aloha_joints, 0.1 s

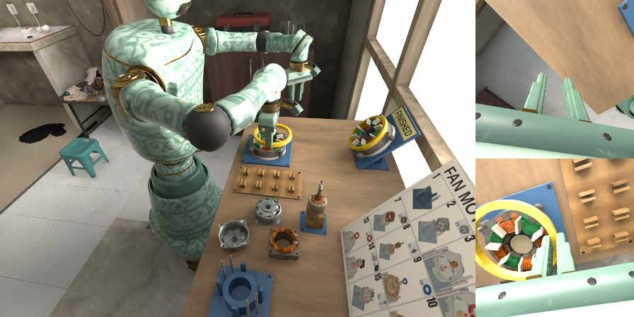R joints 108 38 -95 115 -121 105 48, 461 -136 93, 1 -1 -100, -6 -100 1, 7. L joints 91 35 -72 99 128 -129 -128, 532 161 100, 0 0 -100, -82 -57 0, 24. Torso joints 221. Base. Camera 534 -807 593, -20 74 -64, 98 21 -7
[1.593, 0.603, -1.250, 1.724, 2.225, -2.244, -2.226, 0.22, 1.893, 0.655, -1.665, 2.012, -2.110, 1.826, 0.837, 0.07, 0.221, 0.000, 0.000, 0.000]

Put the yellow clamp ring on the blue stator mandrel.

[1.593, 0.603, -1.250, 1.725, 2.225, -2.244, -2.226, 0.22, 1.882, 0.644, -1.665, 2.044, -2.108, 1.815, 0.827, 0.00, 0.221, 0.000, 0.000, 0.000]
